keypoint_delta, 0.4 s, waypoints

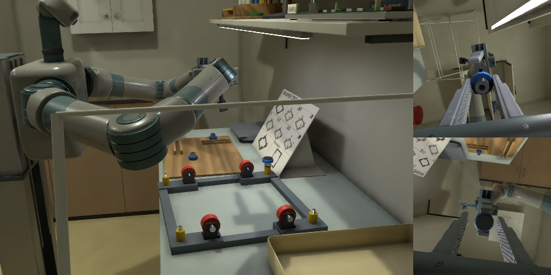R 9 194 1278, -8 19 98, -100 -1 -8, 54. L -2 189 1319, 11 -12 -99, -1 -99 12, 40. Base. Camera 594, -1 29 96, 100 3 0

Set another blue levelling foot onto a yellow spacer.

R496496495492482504492485499 L499499500501539496500461505 B500500500
